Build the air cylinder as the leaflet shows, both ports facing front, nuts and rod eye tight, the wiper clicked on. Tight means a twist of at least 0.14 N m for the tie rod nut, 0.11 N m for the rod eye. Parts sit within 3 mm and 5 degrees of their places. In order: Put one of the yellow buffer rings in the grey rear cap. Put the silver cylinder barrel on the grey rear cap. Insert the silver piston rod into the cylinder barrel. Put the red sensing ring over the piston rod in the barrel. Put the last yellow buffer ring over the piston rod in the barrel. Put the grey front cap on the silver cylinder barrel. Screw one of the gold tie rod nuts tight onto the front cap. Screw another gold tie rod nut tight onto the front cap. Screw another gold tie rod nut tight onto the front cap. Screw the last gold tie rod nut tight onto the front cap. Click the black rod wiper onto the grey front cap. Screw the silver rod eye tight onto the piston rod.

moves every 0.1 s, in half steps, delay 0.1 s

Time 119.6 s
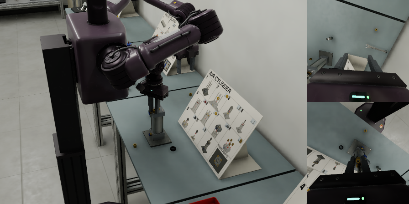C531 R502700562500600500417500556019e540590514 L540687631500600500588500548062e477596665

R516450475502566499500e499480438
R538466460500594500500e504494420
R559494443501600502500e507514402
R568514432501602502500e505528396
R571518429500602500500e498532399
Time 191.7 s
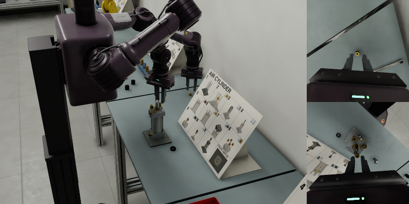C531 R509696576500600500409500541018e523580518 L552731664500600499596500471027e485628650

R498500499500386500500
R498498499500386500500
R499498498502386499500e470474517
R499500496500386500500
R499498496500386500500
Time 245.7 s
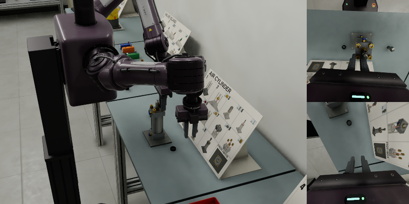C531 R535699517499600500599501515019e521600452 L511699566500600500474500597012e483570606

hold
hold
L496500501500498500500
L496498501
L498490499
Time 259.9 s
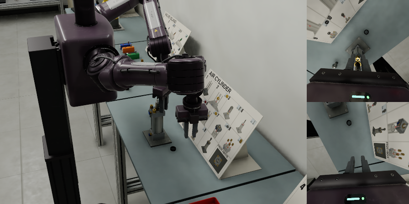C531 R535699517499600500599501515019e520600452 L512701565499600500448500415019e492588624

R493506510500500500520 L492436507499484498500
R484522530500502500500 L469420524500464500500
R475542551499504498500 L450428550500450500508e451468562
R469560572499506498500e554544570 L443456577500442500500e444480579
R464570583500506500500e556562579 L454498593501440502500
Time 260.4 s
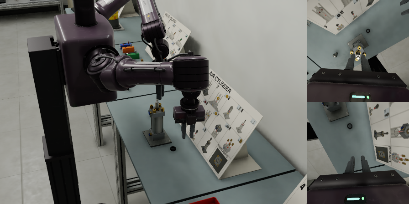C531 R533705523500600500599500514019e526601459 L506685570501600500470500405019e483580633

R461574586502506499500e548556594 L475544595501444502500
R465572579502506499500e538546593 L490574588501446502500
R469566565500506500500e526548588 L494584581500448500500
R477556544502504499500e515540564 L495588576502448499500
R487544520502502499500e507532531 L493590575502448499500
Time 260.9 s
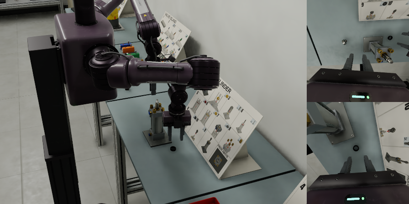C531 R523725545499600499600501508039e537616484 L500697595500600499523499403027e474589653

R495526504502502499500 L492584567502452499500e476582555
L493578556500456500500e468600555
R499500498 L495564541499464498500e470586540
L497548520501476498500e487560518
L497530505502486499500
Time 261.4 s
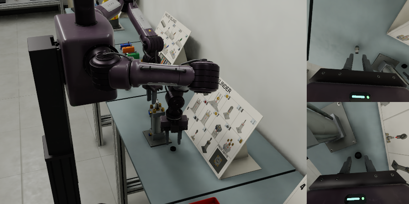C531 R522731547500600500600500506039e538621488 L499719612500600499563500422027e466611666

hold
hold
hold
hold
hold
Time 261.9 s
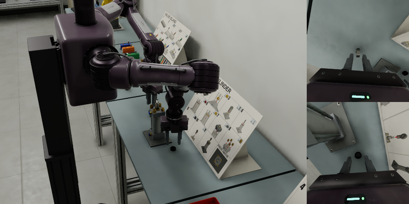C531 R522732547500600500600500506039e538621488 L499723613500600500567500426027e466615667

hold
L499500496
R499500496
hold
hold
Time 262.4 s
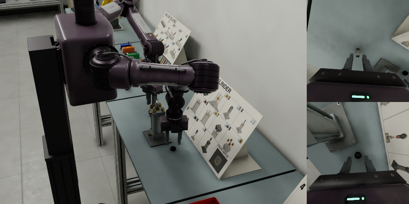C531 R522732547500600500600500506039e538621487 L499723612500600500567500426027e467615667

hold
R498514499
R499530498
R499532498
R499524498
R498512499
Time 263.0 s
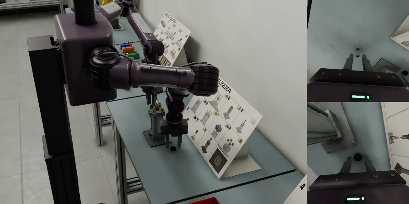C531 R522737547500600500600500506039e538624488 L499723612500600500567500426027e467615667

hold
hold
R498498499499500498461
hold
R499500498500500500500
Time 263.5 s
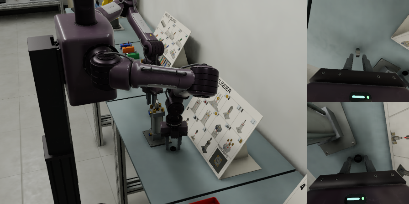C531 R522738547500600500600500506039e538625489 L499723612500600500567500426027e467615667

hold
hold
hold
R498498501
hold
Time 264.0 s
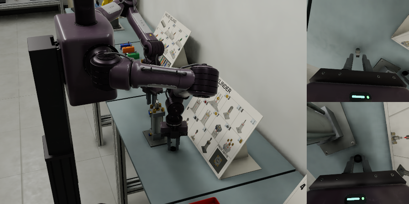C531 R522739547500600500600500506024e538625489 L499723612500600500567500426027e467615667

hold
hold
R498476499500498500500
R496448499500494500500
R485420504500492500500e499450498
R472404512500490500500e499440502
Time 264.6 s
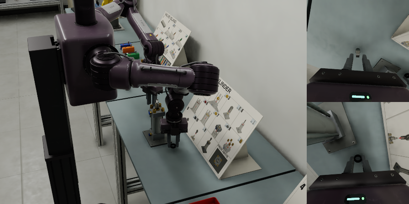C531 R522733547500600500600500508024e538622488 L499723612500600500567500426027e467615667

R463396517498488501500e498442507
R461394517498488501500e495442510
R462396521500488500500e491440513
R464396527500488500500e486430523
R470400540498488501500e480418539
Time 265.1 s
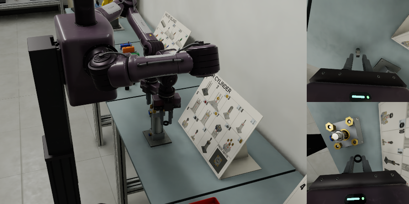C531 R513705552500600500598500519024e537605489 L498724612500600500567500426027e467616667

R476410553498488501500e479430544
R475430564501488502500e482456553
R472456562501490502500e482464559
R481490541500492500500e485472548
R491514519e493492527
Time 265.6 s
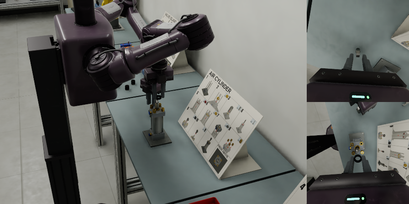C531 R506684566500600500596500529024e531588502 L499723612500600500567500426027e467615667

R497514503e501504510
hold
R499500496502498499500
hold
R498500499500500500500
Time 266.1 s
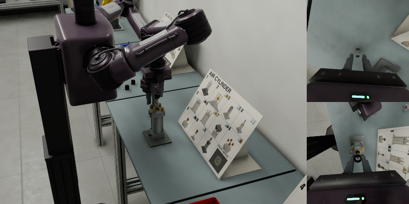C531 R505686569500600500595500532024e530587506 L499723612500600500567500426027e467615666

R498502499
R499516496
R500530494 L499498498
R500532494
R499524496
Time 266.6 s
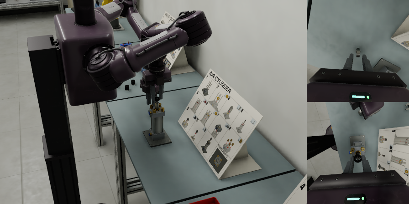C531 R505690569500600500595500532024e531589507 L498723612500600500567500426027e467615667

R499512496
hold
R497500497
hold
hold
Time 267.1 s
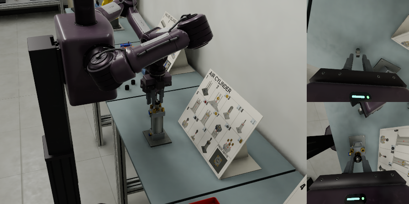C531 R505693568500600500595500532024e532591508 L499723612500600500567500426027e467615667

hold
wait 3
R499512496 L497520497500492500500
R499526496 L497542497500488500500
R499528498 L499544496500492500500
R499522498 L501534498500496500473
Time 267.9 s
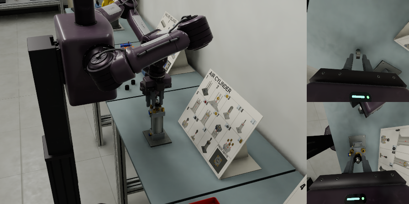C531 R505696568500600500595500532024e532593508 L498728612500600500571500429027e468618666

R498516499 L499518498
R497510497
R497506497 L498500499
hold
hold
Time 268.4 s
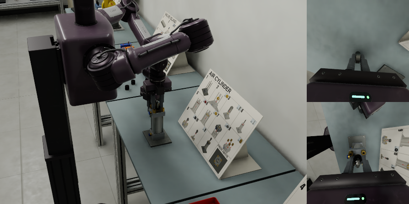C531 R505700568500600500595500532024e533595509 L499733612500600500572500431012e469621665

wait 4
R497502497
R497500497e497494503
R497498497
R498496499
hold
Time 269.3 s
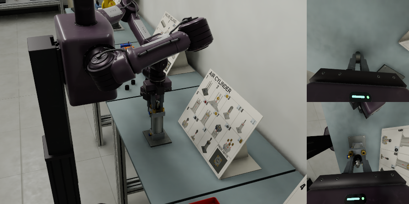C531 R505700568500600500595500532024e533594510 L499733612499600500572500431012e469621665

hold
R498498499
R497500497500500500515
R497502497500500500509
hold
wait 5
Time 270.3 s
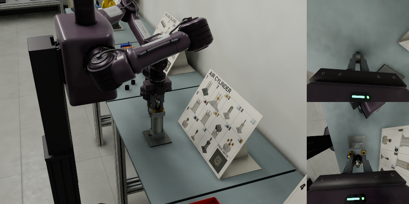C531 R505700568500600500595500532032e533595510 L499733612499600500572500431012e469621665

R499496498
R499476498
R500456500502500501500 L498496499
R499452502518500505500 L497478497502490499500
R495456506534500511500 L497456490499478498500
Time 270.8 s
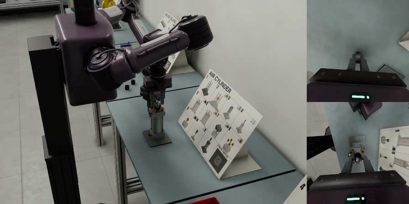C531 R505694569499600503595500532033e532592507 L498733613499600500573500431012e469621665

R495460504542500515500 L494436464500464500500e507472494
R496466501544500514494 L491426440500454500500
R501482489544500514500 L494422429500450500500
R505496480544500514500e470558363 L500420429501450502500
R505504476544500514500 L508416433501450502500e545450454
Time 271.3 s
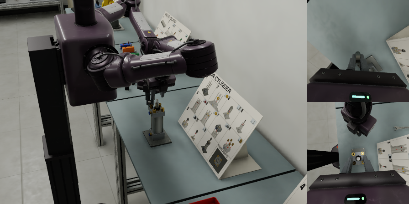C531 R505686569486590541595500532033e532600475 L497714600501600499594499465012e471615663

R505506474544500514500 L511414436500448500500e537422450
R505506474542500515500 L511412438500448500500e528414446
R505506474541500513500 L512412440498448501500e516416447
R505508476543500512500 L514416440498448501500e513434450
R508510477544500514500 L516422439498450501500e510444449
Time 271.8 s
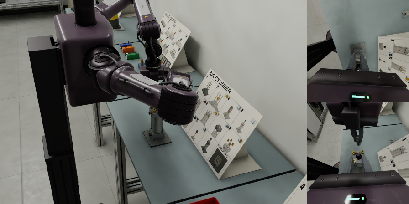C531 R507687562476567570595501532027e515617442 L501692584501600500600499509012e480595650

R508512477544500514500 L514438440498454501500e511450445
R508512477543500512500e469528480 L511460445498462501500e515470450
R508512477541500513500 L506490463500470500500
R506514477542500515500 L502512485500478500500
R505512482537500512500 L499514498
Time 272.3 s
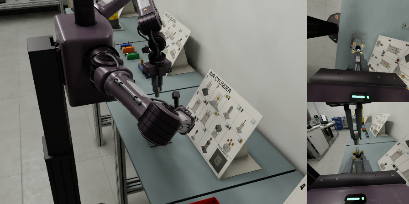C531 R510691554469525592595500532027e504625433 L505679568500600500588500548012e484585636

R504512484532500509500e512532511
R500508487523500508500
R497504490516502506500
R497500497
hold
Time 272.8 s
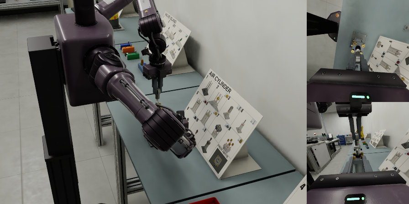C531 R511694550468500595595500532027e506632436 L505681568500600500586500550012e485586636

hold
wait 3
R497498503 L495498504
hold
R495498504
hold
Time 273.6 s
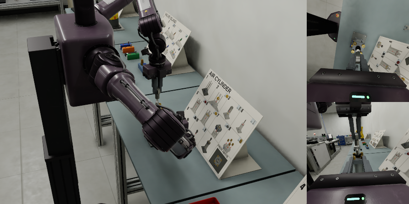C531 R511694551468500595595500532027e506633436 L505681569500600500586500550012e485586636

L496500501500498500500
hold
L497508503
L497516505
L497520503
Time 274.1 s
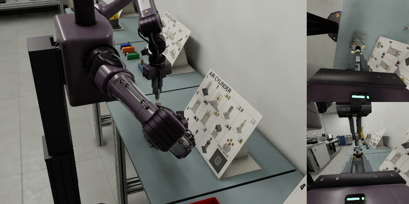C531 R511694551468500595595500532027e506633436 L505682569500600500586500551012e485587636

L496516501
L496508501
R498498501
hold
hold
R490498522
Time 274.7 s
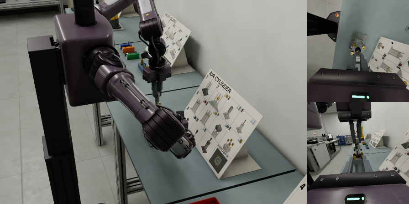C531 R511694551468500595595500532027e506633436 L505685569500600500586500551012e487589636

R484498544
R479500562
R475500570
R473498566
R480500554500500500500e530522537
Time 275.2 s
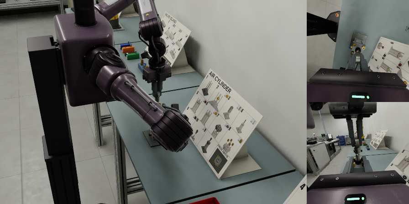C531 R506694565468500595595500532027e512637442 L505685569500600500586500551012e487589636

R487504533
R492508517
hold
hold
hold
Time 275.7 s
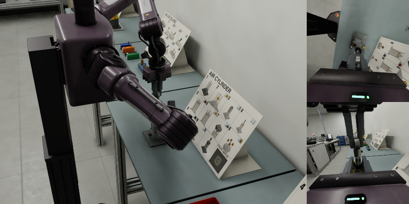C531 R504695571468500595595500532027e517641448 L505685569500600500586500551012e487589636

R498498501500500500473
hold
hold
hold
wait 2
R496500501
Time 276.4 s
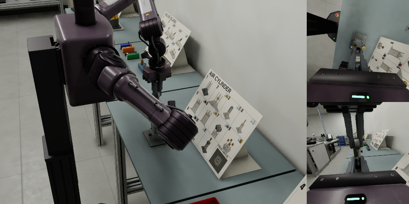C531 R504695571468500595595500532015e516641447 L505685569500600500586500551012e487589636

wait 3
L497502503500546500500
L497500503499590498500e493482496
L496500501499604498500
L496500501499606498500
L496500501499608498500e490478488
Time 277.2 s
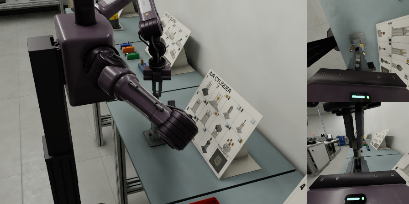C531 R504695571468500595595500532015e516641447 L505685569500600499599500489012e485585635

L496500501499606498500
L496500501499606498500
L494500502499606498500e490478488
L494500502499606498500
L494500502499606498500
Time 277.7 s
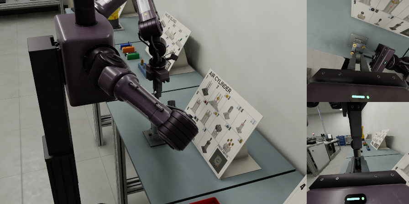C531 R504695571468500595595500532015e516641447 L505685569500600499543499410012e483579632

L494500502499606498500e490478486
L495500504499606498500
L495500504499606498500
L495500504499606498500e487478485
L495500504499606498500
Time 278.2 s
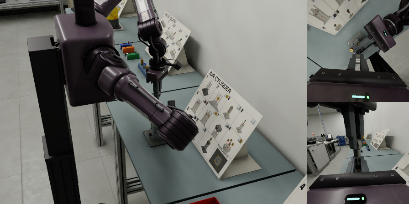C531 R504695571468500595595500532015e517641447 L505685569500600500445500416012e480573628

L495500504499606498500
L495500506499606498500e486478481
L495500506499606498500
L495500506499606498500
L495500506499606498500e485480477
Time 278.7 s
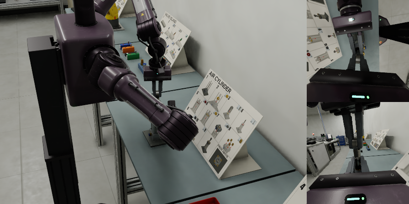C531 R504695571468500595595500532015e517641448 L505685569500600500400500503012e477567622

L497500505499606498500
L497500505499598498500
L497500505500560500500
L497500505500520500500
hold
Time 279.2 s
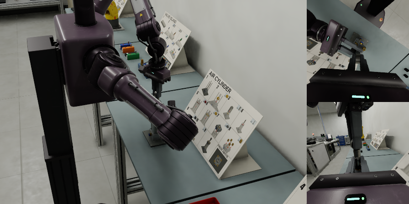C531 R504695571469500595595500531015e517641448 L505685569500600499431501572012e473562617

hold
L497500503500500500527
hold
hold
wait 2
L498500501
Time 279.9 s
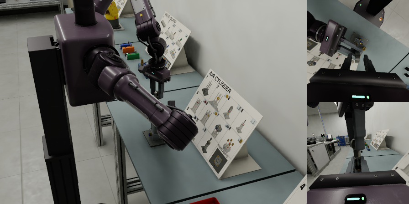C531 R504695571468500595595500532015e516641447 L505685569500600499432501573039e473562617

L498500501500474500500
L498498499502428499500
L498498499502398499500e515516514
L498498501500390500500
L499498502500388500500
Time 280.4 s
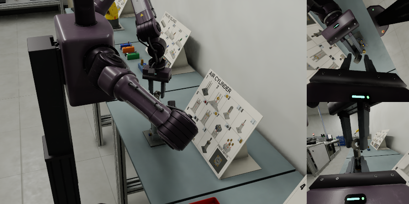C531 R504695571468499595595500532015e516641447 L505685569500600500403500524039e475565619

L497500503500388500500
L496500501500390500500e514520519
L496498501499390498500
L496498499499388498500
L496500501500388500500
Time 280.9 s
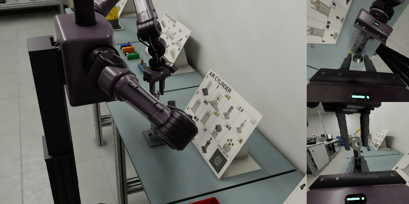C531 R504695571468499595595500532015e516641447 L505685569500600500433500426039e479571625

L499500502500390500500e514522513
L498498501500390500500
L496498501500390500500
L496500501500390500500e510524514
L496500501500388500500
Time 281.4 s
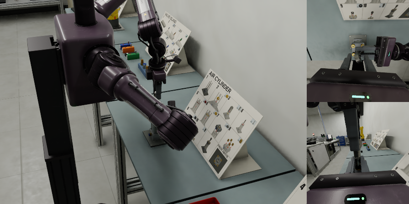C531 R504695571468499595595500532015e516641447 L505685569500600500532500405039e483578630

L496498501500388500500
L498498501500390500500e511522509
L498500501500390500500
L496500501500388500500e509522508
L497500503500388500500
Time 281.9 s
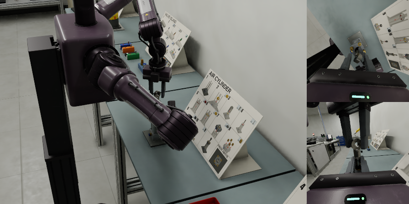C531 R504695571468499595595500532015e516641447 L505685569500600500599500483039e485584634

L496498501500390500500
L496500501500388500500e508520506
L496500501500414500461
L496498501500460500500
hold
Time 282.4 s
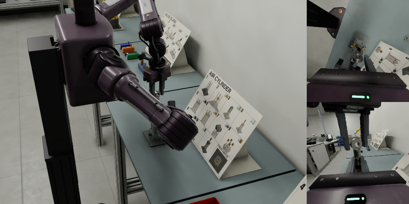C531 R504695571468499595595500532015e516641447 L505685569500600500573500568039e487590636

hold
hold
hold
L498500501500526500500
L498500501500572500500
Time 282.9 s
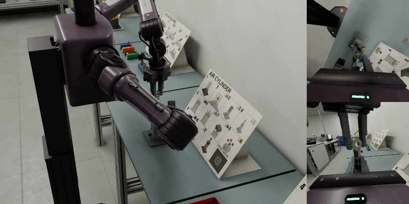C531 R504695571468499595595500532015e516641447 L505685569500600500574500567029e487590636

L496500501500602500500e493480492
L496500501500610500500
L496500501500610500500
L496500501500612500500e493476490
L496500501500612500500
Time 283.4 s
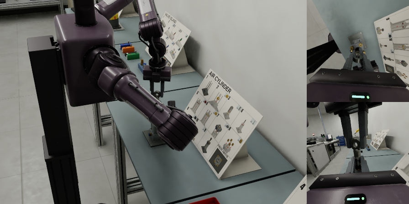C531 R504695571468499595595500532015e516641447 L505685569500600500597500477029e486586634

L496500501500612500500
L496500501500612500500e490476486
L496500501500610500500
L494500502500610500500
L494500502500612500500e489476484
